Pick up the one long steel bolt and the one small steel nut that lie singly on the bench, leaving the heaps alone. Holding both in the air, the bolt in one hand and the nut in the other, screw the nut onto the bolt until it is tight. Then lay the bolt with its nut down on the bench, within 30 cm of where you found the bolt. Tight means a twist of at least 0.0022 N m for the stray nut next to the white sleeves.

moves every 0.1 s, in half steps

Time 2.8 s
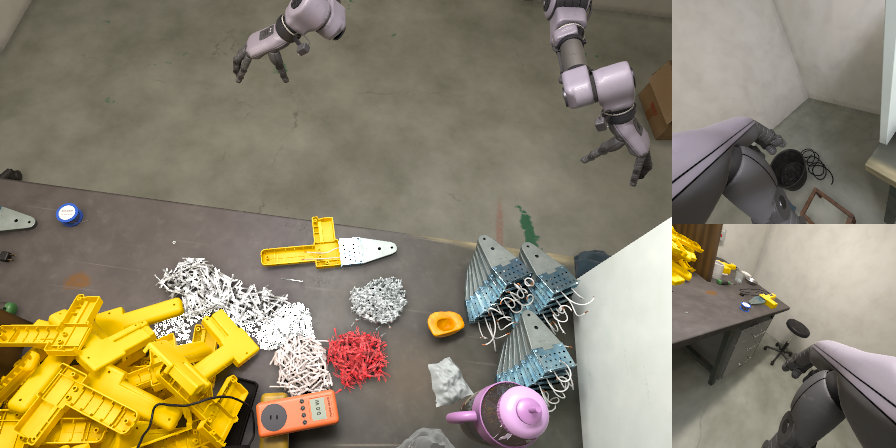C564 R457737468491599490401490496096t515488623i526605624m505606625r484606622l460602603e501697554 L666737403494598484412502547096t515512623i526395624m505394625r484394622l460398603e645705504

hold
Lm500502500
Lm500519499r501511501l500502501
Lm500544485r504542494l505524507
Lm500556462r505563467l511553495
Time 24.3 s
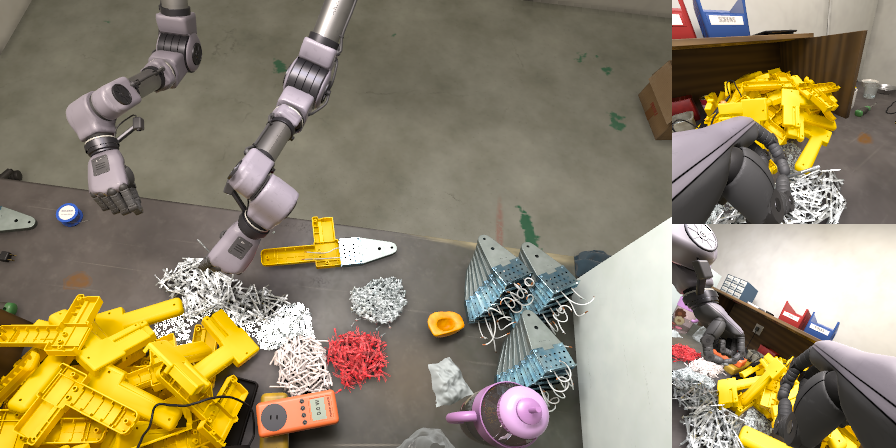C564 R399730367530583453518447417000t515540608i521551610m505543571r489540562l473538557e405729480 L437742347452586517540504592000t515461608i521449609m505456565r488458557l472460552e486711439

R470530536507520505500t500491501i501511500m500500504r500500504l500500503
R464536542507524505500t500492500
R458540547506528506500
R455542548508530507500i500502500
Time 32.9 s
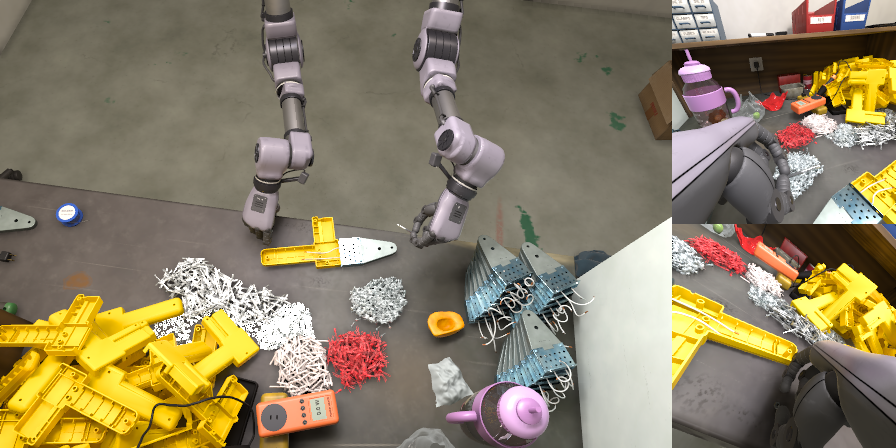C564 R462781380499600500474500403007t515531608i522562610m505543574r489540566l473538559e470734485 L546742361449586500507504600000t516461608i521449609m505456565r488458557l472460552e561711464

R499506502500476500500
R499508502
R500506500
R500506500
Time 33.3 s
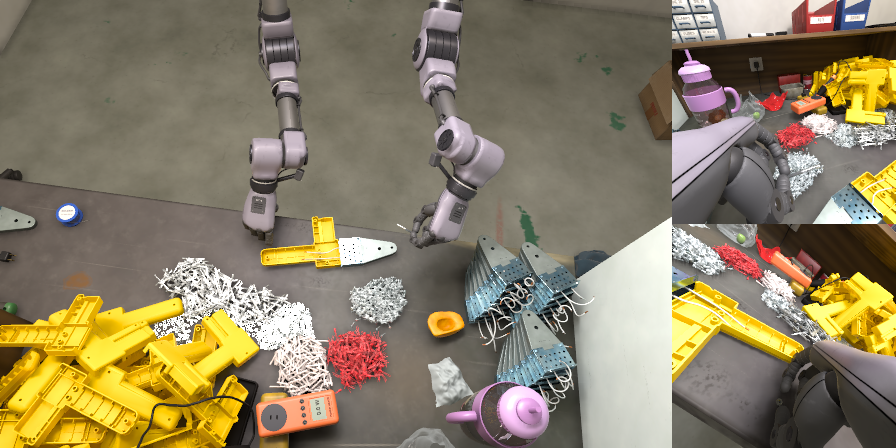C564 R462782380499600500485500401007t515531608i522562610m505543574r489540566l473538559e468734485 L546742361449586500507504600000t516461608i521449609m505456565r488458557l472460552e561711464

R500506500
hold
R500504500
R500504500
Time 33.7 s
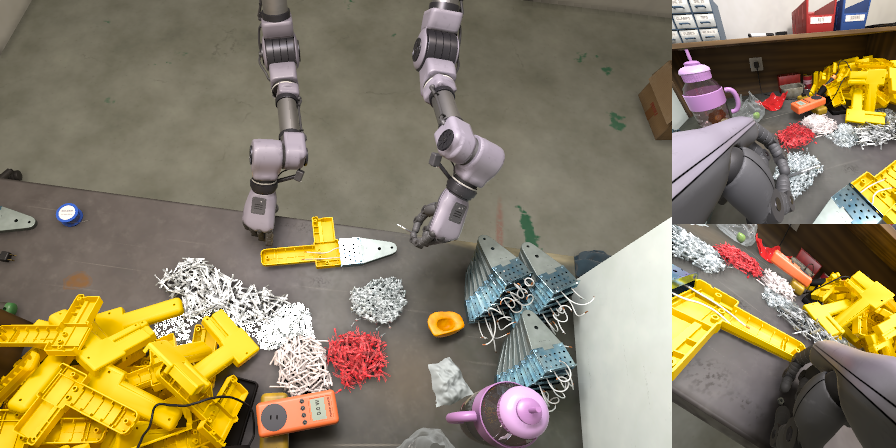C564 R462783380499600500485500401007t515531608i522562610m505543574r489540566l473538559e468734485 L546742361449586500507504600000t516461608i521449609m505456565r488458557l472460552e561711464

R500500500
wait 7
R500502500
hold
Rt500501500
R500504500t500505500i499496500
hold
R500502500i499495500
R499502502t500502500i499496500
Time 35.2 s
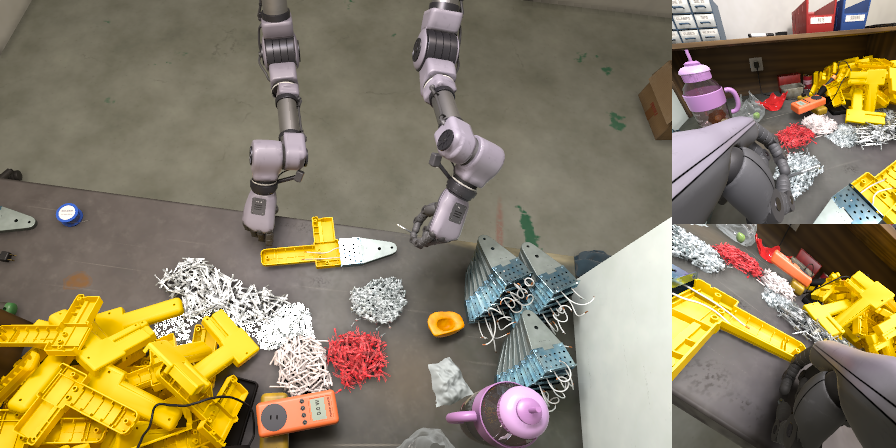C564 R462783380499600500485500401000t515535608i522558609m505543574r489540566l473538559e468734485 L546742361449586500507504600000t516461608i521449609m505456565r488458557l472460552e561711464

Rt500502500i499496500
Ri499496500
Rt500503501i500496501
Rt500499500i500499500
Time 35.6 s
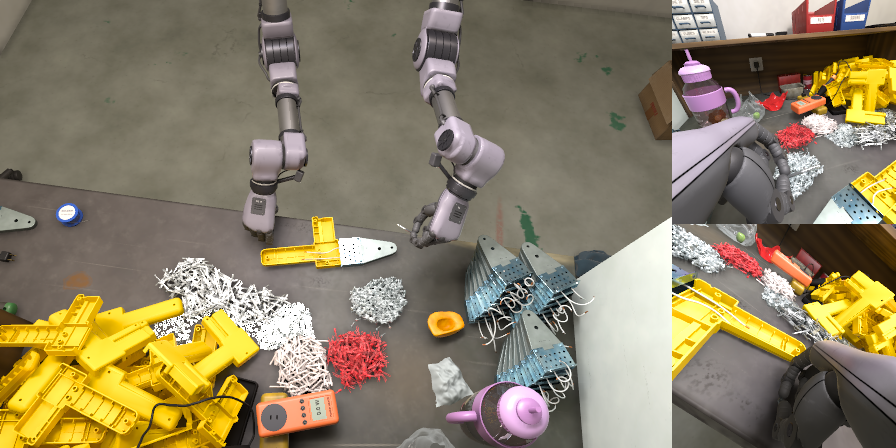C564 R462783380499600500485500401000t515537608i521554610m505543574r489540566l473538559e468734485 L546742361449586500507504600000t516461608i521449609m505456565r488458557l472460552e561711464

Rt501502498i500498498m500500498r500500498l500500498
Rt501503497i500498497m500500497r500500497
Rt501505498i500496498m500500497l500500497
Rm500500497r500500497
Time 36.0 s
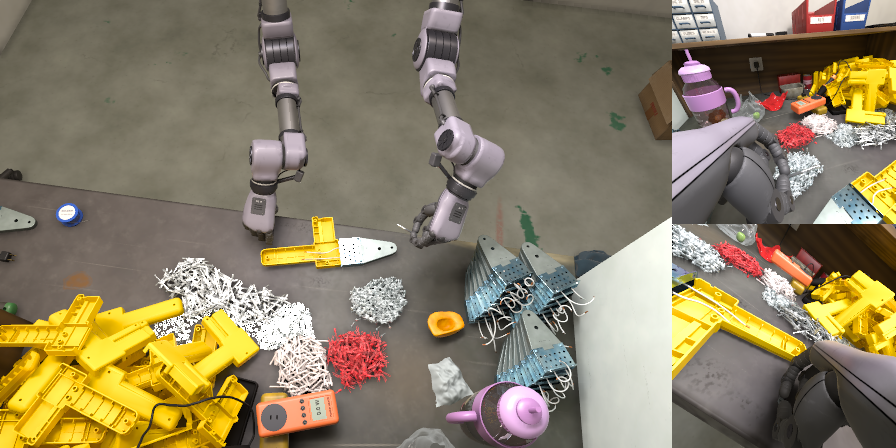C564 R462784380499600500485500401000t515537607i522554608m505544571r489540563l473538557e468734485 L546742361449586500507504600000t516461608i521449609m505456565r488458557l472460552e561711464

Rm500500497r500500497l500500498
Rt501504499m500500497l500500498
Rm500500497r500500497l500500498
hold
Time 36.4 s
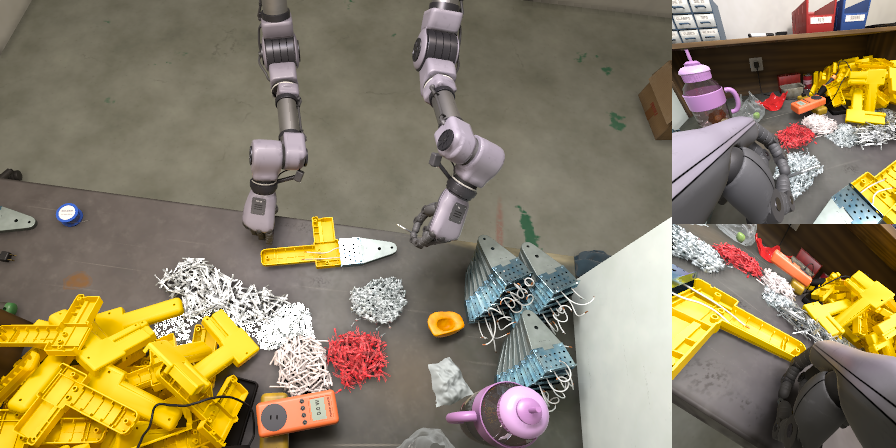C564 R462783380499600500485500401000t515536608i521553609m505544568r489540560l473538555e468734485 L546742361449586500507504600000t516461608i521449609m505456565r488458557l472460552e561711464

Rm500500497r500501498l500501498
hold
hold
R500500500m500501499r500501499l500501499
R500498500
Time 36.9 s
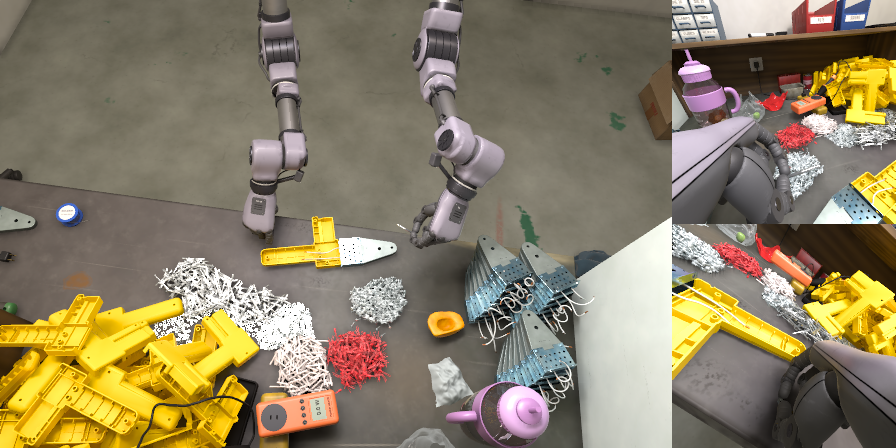C564 R462783380499600500484500401000t515536608i521553609m505544565r488541558l473539553e468734485 L546742361449586500507504600000t516461608i521449609m505456565r488458557l472460552e561711464

R500494500
R500490500
R500486500
R500486500
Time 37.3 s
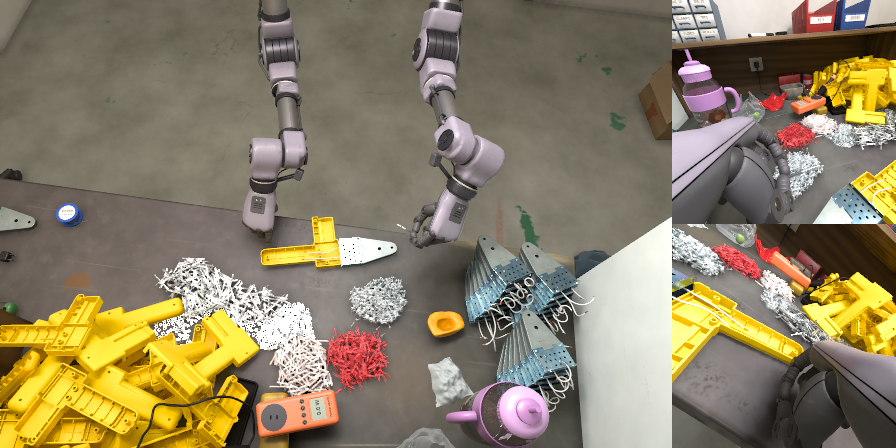C564 R462781380499600500485500401000t515537608i521553609m505545564r488542558l472539552e468734485 L546742361449586500507504600000t516461608i521449609m505456565r488458557l472460552e561711464

R500490500
R500494500
hold
hold
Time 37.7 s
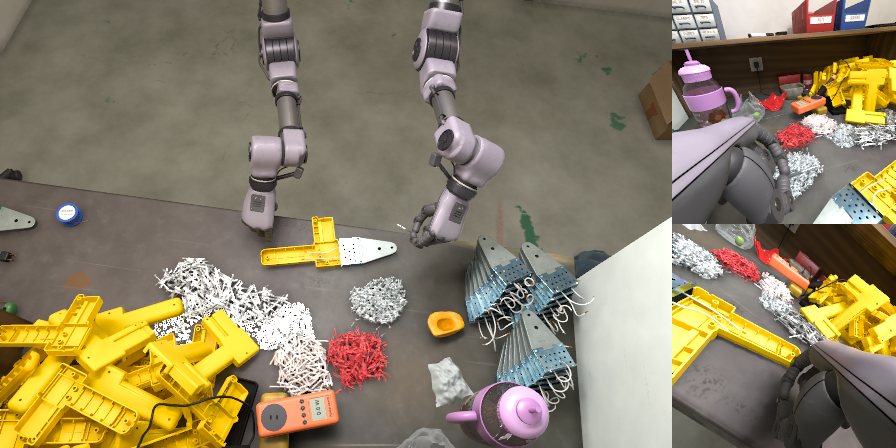C564 R462780380499600500485500401000t515537608i521553609m505545564r488542558l472539552e468734485 L546742361449586500507504600000t516461608i521449609m505456565r488458557l472460552e561711464

hold
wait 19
R500492500
R500484500
R500480500
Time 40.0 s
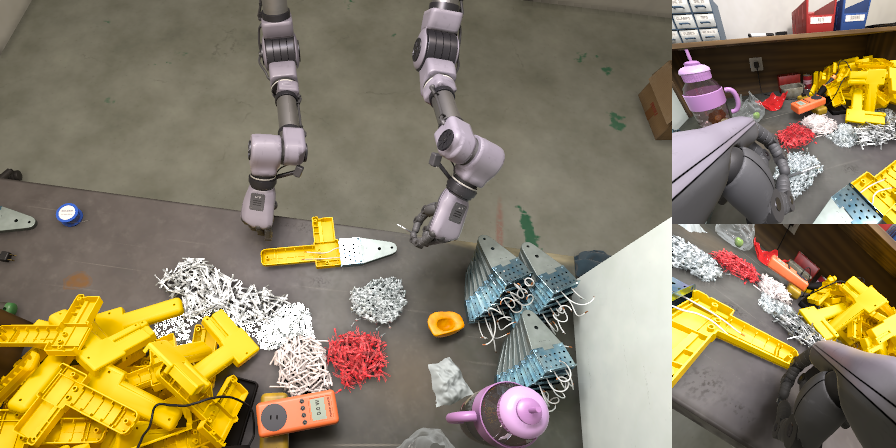C564 R462778380499600500485500401000t515537608i521553609m505545564r488542558l472539552e468734485 L546742361449586500507504600000t516461608i521449609m505456565r488458557l472460552e561711464

R501480498
R502488501
hold
R500500500
hold
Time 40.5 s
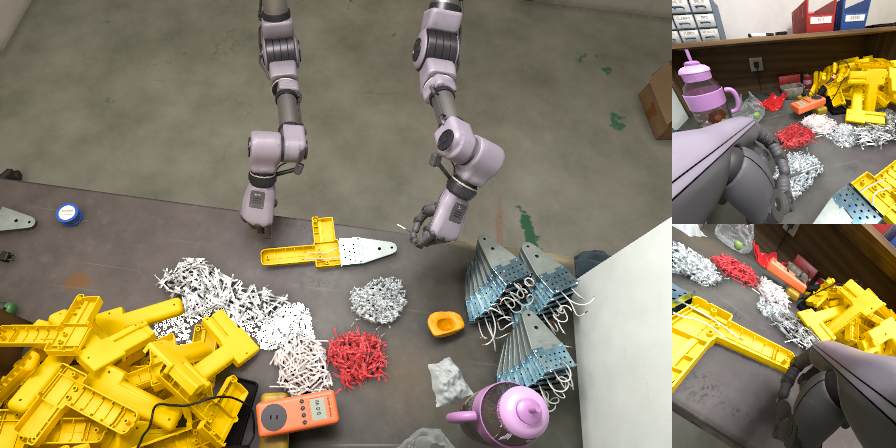C564 R462776380499600500485500401000t515537608i521553609m505545564r488542558l472539552e468734485 L546742361449586500507504600000t516461608i521449609m505456565r488458557l472460552e561711464

hold
hold
B501497497
B505488488
Rt500505498i500498499 B509475475
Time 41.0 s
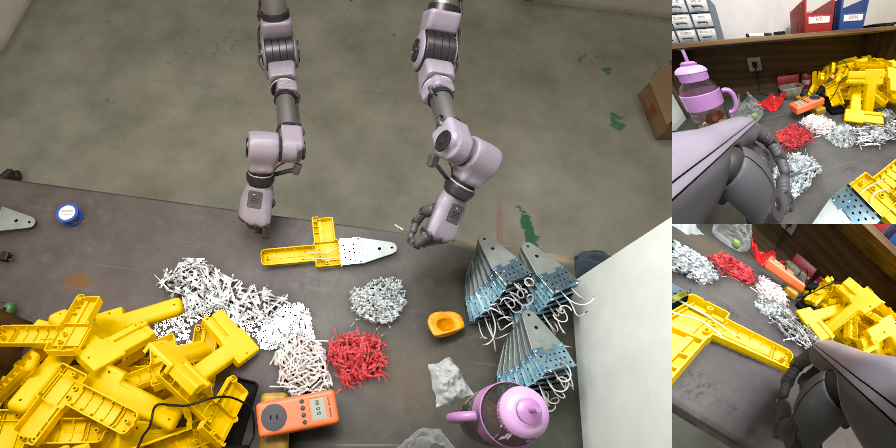C564 R459776381500600500483500401000t515537608i521553609m505545564r488542558l472539552e466734485 L543742360450586501508503600000t516461608i521449609m505456565r488458557l472460552e559711463

B513462462
B517452453
B519446448
Rt501504498i499496498 B519443445
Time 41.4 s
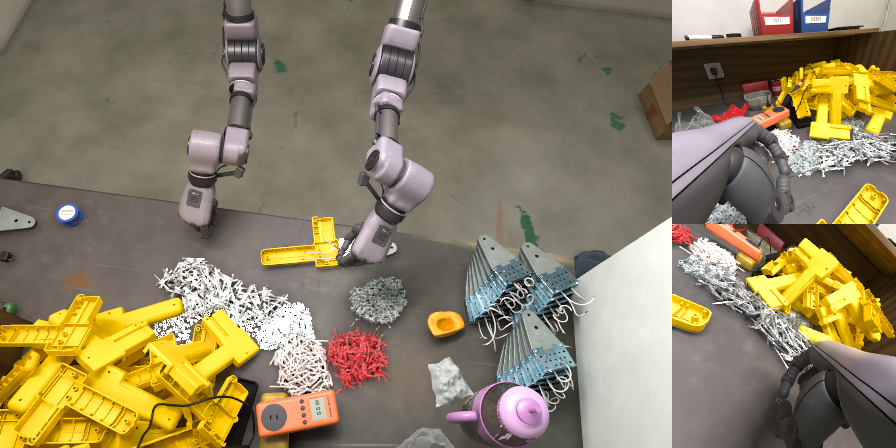C564 R420776381499600500470500405000t515538608i521554610m505545564r488542558l472539552e441734483 L500742349450586508521504598000t516461608i521449609m505456565r488458557l472460552e530711449

B518444445
B517448449
B516455455
B512467467
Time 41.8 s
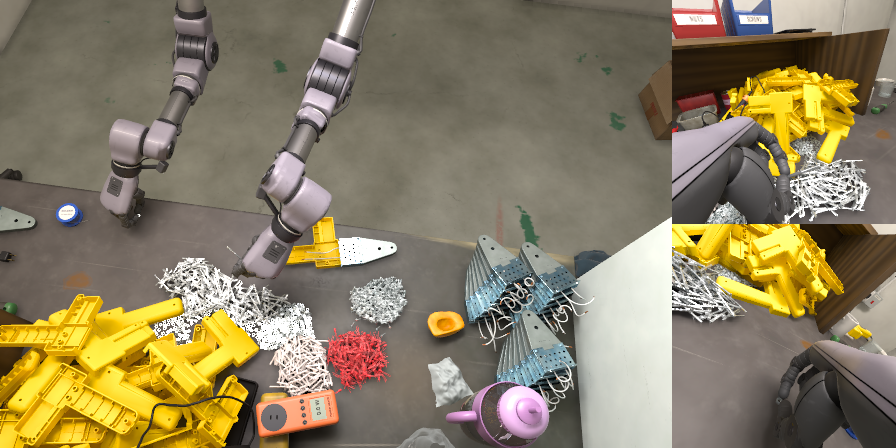C564 R374775388499600500456500410000t515538608i521554610m505545564r488542558l472539552e412734486 L448742344452586516536504593000t516461608i521449609m505456565r488458557l472460552e495711438

B508479478
B503492491
hold
hold
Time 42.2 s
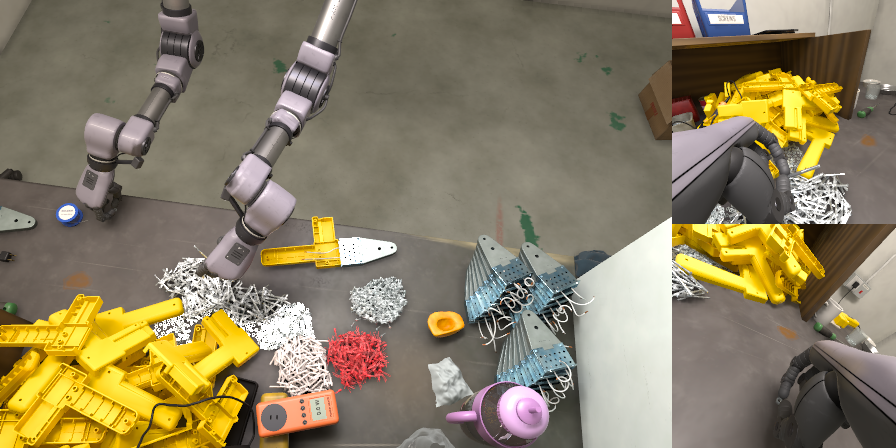C564 R364776391500600500452500412000t515538608i521554610m505545564r488542558l472539552e405734487 L437742344453586517540503592000t516461608i521449609m505456565r488458557l472460552e486711436

hold
hold
hold
hold
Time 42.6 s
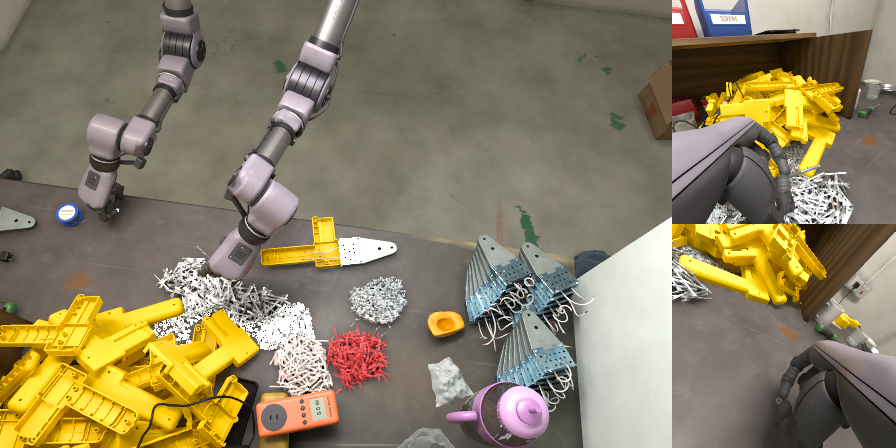C564 R365776391499600500452500412000t515538608i521554610m505545564r488542558l472539552e406734487 L437742344452586517540504592000t516461608i521449609m505456565r488458557l472460552e487711436

hold
hold
R501502498
R501508496t502503498i500497498m500500501
